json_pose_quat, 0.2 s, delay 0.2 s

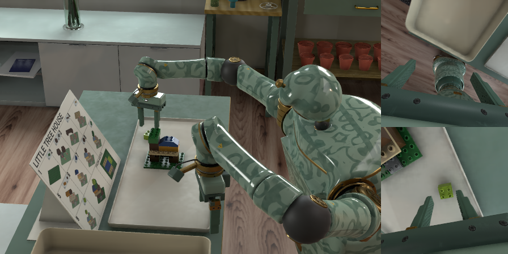R 513 -595 857, 0 1 -100, 86 -50 0, 46. L 462 163 1059, 0 0 -100, 0 -100 0, 110. Base. Camera 720 1307 2002, -16 -84 -52, -98 18 1
{"right": {"position": [0.513, -0.595, 0.857], "rotation": [0.003, -0.867, -0.498, -0.002], "gripper": 0.046}, "left": {"position": [0.462, 0.163, 1.059], "rotation": [0.000, 1.000, 0.000, 0.000], "gripper": 0.110}, "base": [0.000, 0.000, 0.000]}

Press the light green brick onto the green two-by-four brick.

{"right": {"position": [0.514, -0.600, 0.841], "rotation": [0.002, -0.874, -0.486, -0.002]}, "left": {"position": [0.462, 0.164, 1.059]}}
